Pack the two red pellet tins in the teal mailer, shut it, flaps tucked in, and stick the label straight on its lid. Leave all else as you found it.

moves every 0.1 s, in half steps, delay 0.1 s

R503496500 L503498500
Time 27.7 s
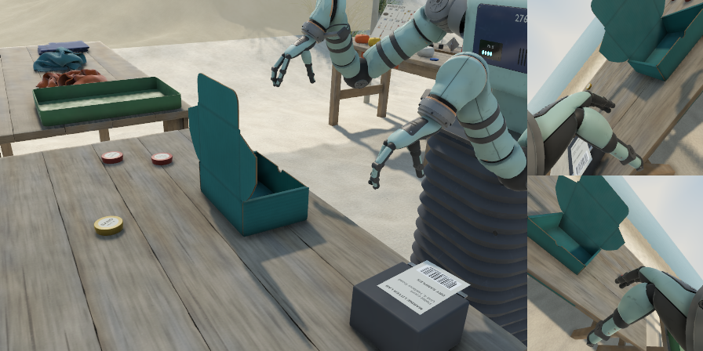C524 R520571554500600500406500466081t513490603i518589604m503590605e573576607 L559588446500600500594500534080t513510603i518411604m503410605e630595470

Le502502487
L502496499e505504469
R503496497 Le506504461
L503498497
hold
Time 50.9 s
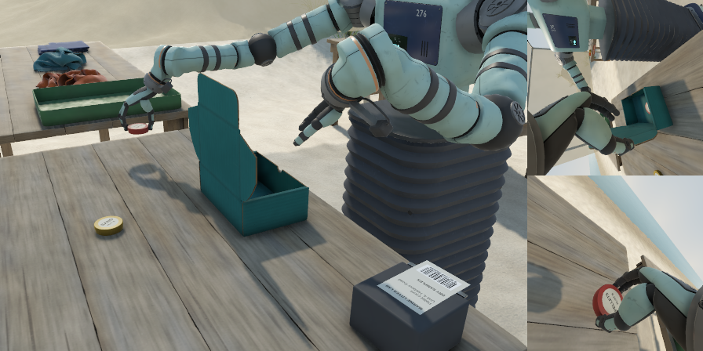C524 R415604563500600500400500499050t512509604i518572605m503572605e500559606 L515565436439577521467500406043t513489604i518433606m503433605e590558434

hold
R514494495500494500500
R534490484500486500500
R557486469500474500500
R578484456500464500500
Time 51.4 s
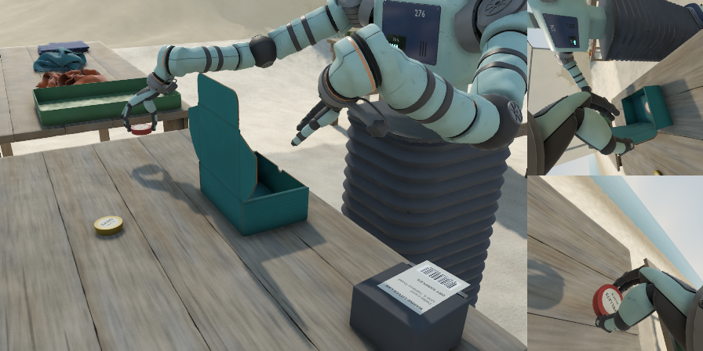C524 R419604561500600500400500492050t512509604i518572605m503572605e501560609 L514565436440577521467500406043t513489604i518433606m503433605e590558434

R589484449500460500500t502516498i499490500
R593484448499458498500
R594484447499456498500
R594484447500454497500
R593484445500454497500
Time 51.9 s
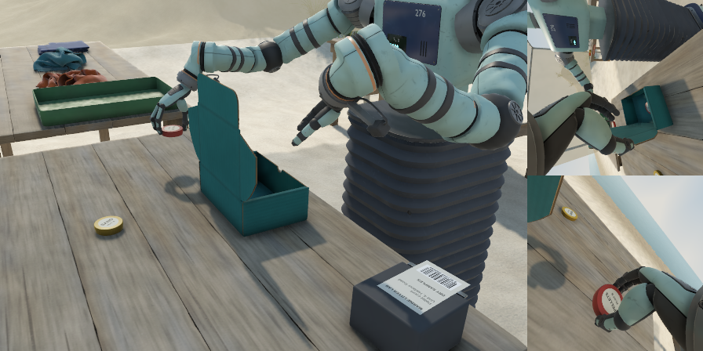C524 R441600548499600500409499458050t513509604i517572605m503572605e506566618 L514565436440577521467500406043t513489604i518433606m503433605e590558434

R593482445499456498500
R593482445499456498500
R589484444499458498500
R584488438499462498500
R574494430502464499500
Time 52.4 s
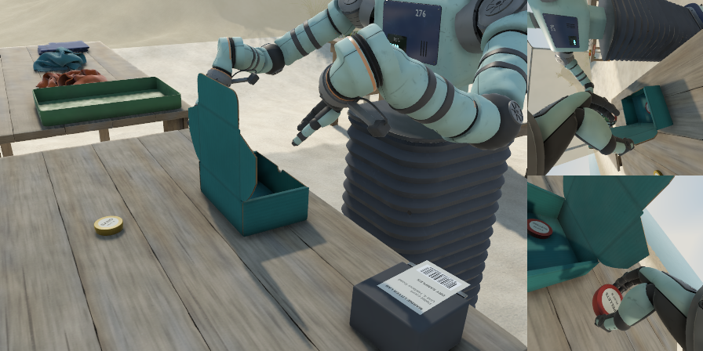C524 R468596531499600500437499423050t513509605i517572605m503572605e508568618 L514565436440577521467500406043t513489604i518433606m503433605e590558434

R562498419502470499500t500516498
R553502414499476498500
R544506411499480498500
R536508413500484500500
R526504435498490501500
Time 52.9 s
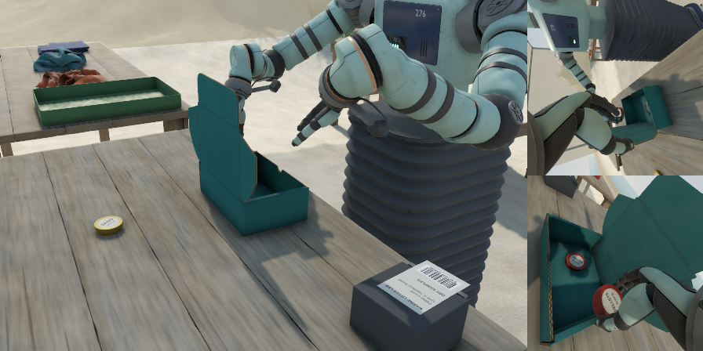C524 R483598508500600501457501410050t513509604i517572605m503572605e506570602 L514565436440577521467500406043t513489604i518433606m503433605e590558434

R517500461497494500500
R508498485
hold
hold
hold
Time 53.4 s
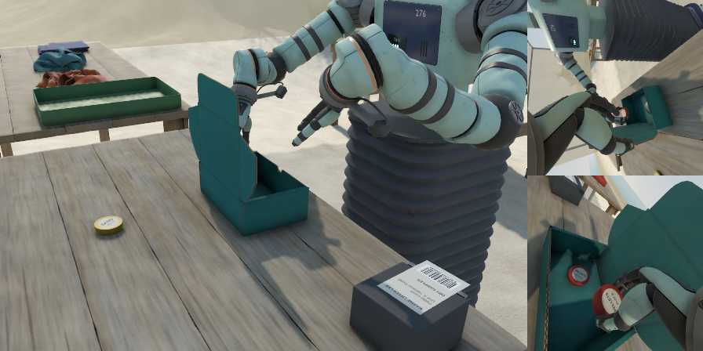C524 R486599500500600500461500408050t513509604i517572605m503572605e507570593 L514565436440577521467500406043t513489604i518433606m503433605e590558434

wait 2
Rt499516498
hold
R500498503
hold
R501496504
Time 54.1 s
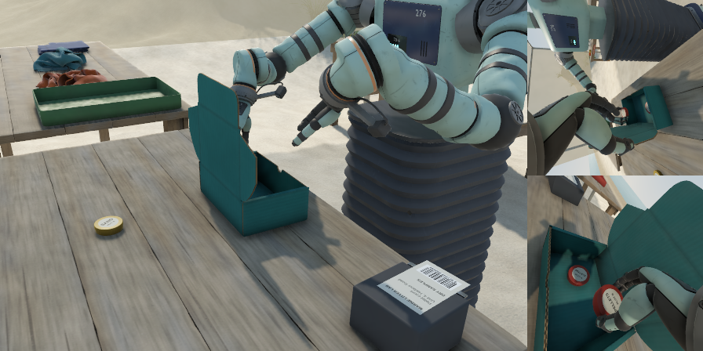C524 R486599500500600500461500408050t512509604i517572605m503572606e507570593 L514565436440577521467500406043t513489604i518433606m503433605e590558434

hold
R501502502
R501514502
R503534503
R502558506
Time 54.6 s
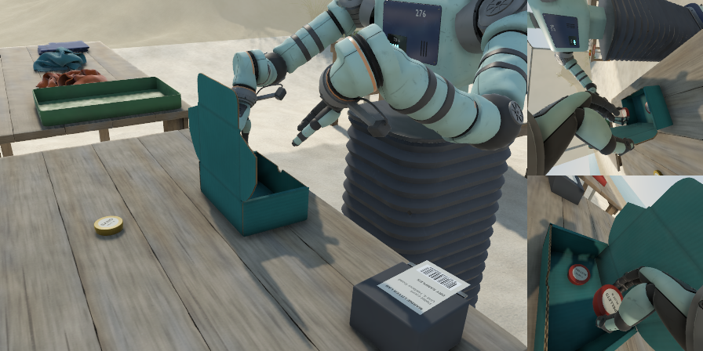C524 R486600500500600500461500408050t512510604i517572605m503572606e507571593 L514565436440577521467500406043t513489604i518433606m503433605e590558434

R502570506
R503570503
R503556503
R503536503
R503518503t501508500i500495500m500497500
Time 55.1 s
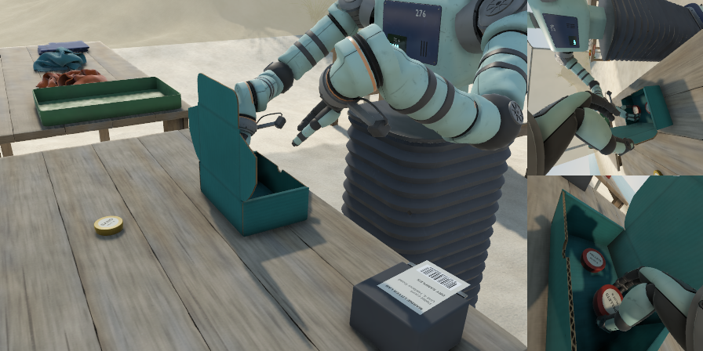C524 R486618501500600500461500408050t512510604i517572605m503572606e513577594 L514565436440577521467500406043t513489604i518433606m503433605e590558434

Rt500501500i500499500m500499500
Rt500499500i500501500m500501500
Rt500499500i500502500m500502500
Rt500499500i500503500m500503500
Rt500498500i500503500m500503500
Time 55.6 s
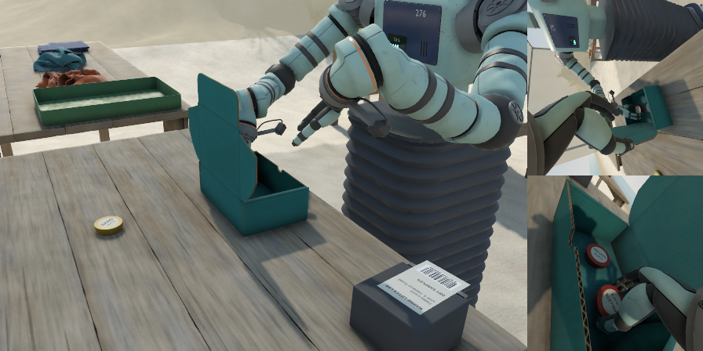C524 R486621501500600500461500408054t512507605i517574605m503574606e513578594 L514565436440577521467500406043t513489604i518433606m503433605e590558434

Rt500493500i500506500m500505500
R501498502t501493500i500504500
Ri500501500m500502500
hold
hold
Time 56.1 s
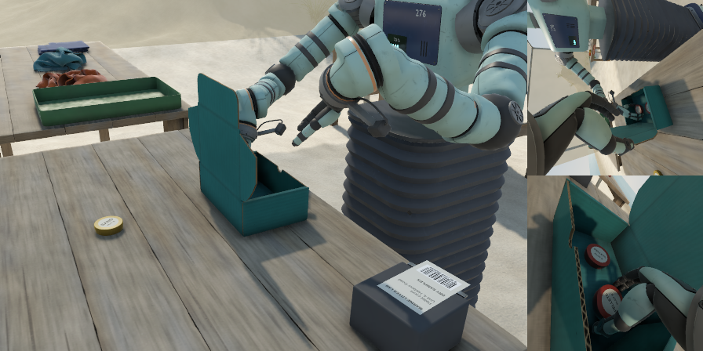C524 R486621501500600500461500408066t512500605i518579606m503579606e513578594 L514565436440577521467500406043t513489604i518433606m503433605e590558434

hold
R501482502 L491504508500498500500
R500462503 L479516513500494500500
R500434503 L462530520500488500500
R500412503498498501500i500501500 L450538525500486500500
R498408507498492504500t500505500i500498500m500499499 L457532521498488501500
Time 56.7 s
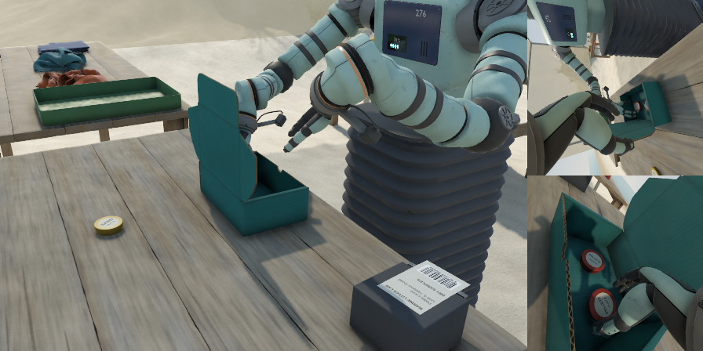C524 R486616501500600500461500408066t512500605i518579606m503579606e511576594 L511568437439577519470500405043t513489604i518433606m503433605e586561437

R494416511498484507500t500502500i500499500m500498500 L472520514498492501500
R485432519495472512500t500503500i500498500m500499500 L488508508
R480450526493462519500t500508500i500495500m500497500 L498498504500498500500
R475460529491454523500t500501500i500501500m501500500 L503496503
R471468533491448523500t500505500i500497500m500497500
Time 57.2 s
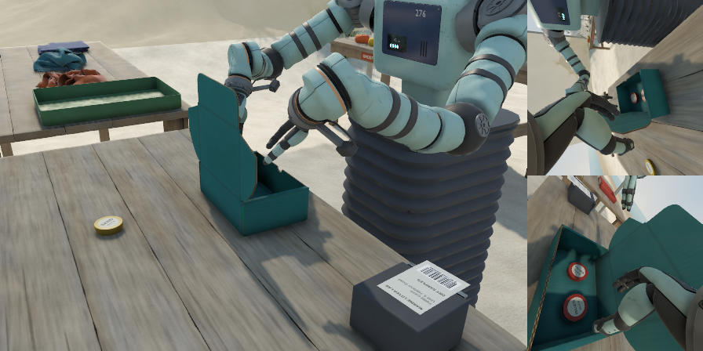C524 R482593504490599495481493402060t513504605i517576606m503577605e505567600 L502575441438577515477500403043t513489604i518433606m503433605e582564442

R469472535491448523500t500498500i500499500m500498500e496490532
R469472535490448525500t500500499i500499500
R469472535490446525500t500501500
R469472535490446525500t500507500i500497500m500498500
R468472533490448525500t500501500m500497500
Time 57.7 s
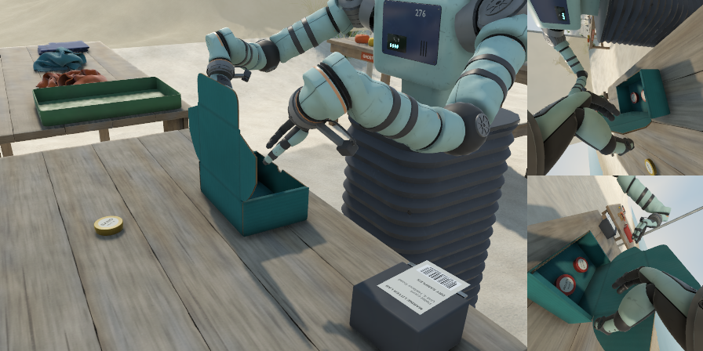C524 R473586513474594477533486407056t513506604i517575606m503574605e503563609 L502575441438577514478500403043t513489604i518433606m503433605e582564443

R469472532490448525500t500501500i500496500m500496500
R471472533491446526500t500501500i501500500m500499500
R469474535491446526500t500507500i500498500m500499500
R469474532490450525500t500501500i500497500m500497500
R472474529490454522500t500503500m500498500
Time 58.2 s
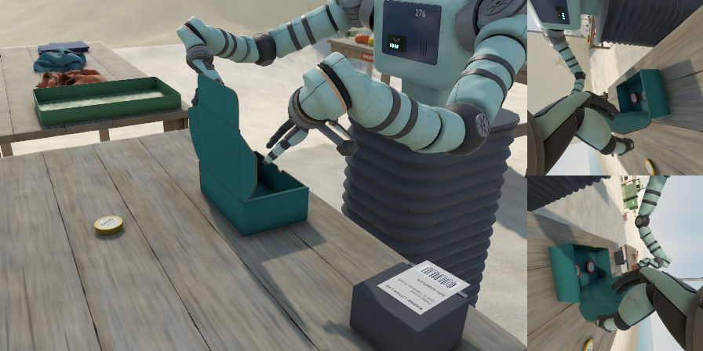C524 R465579521471585456573490433049t513510604i518571606m503571605e501559610 L502575441438577514478500403043t513489604i518433606m503433605e582564442

R480480523493466517500t500498500i500499500m500498500
R488488513496478511500i500499500m500498500
R495492507
R500496503500498503500m500499500
hold
